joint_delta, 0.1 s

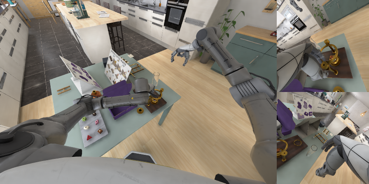R joints 62 40 -33 76 77 -77 -21, 783 -198 335, 0 0 -100, 55 84 0, 74, tips 11 6 134, 25 96 136, 7 96 135, -11 43 72. L joints 41 26 -62 114 19 -83 59, 568 -12 157, -2 0 -100, -93 37 1, 35, tips 14 -25 134, 25 -76 136, 7 -76 135, -11 -43 71. Torso joints 822. Base. Camera 132 11 735, 62 9 -78, 14 -99 0

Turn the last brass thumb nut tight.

Ri500500500m500500500r500500500 L482419506465390342658490t501495500i500507500m500504500r500500500 B500500500
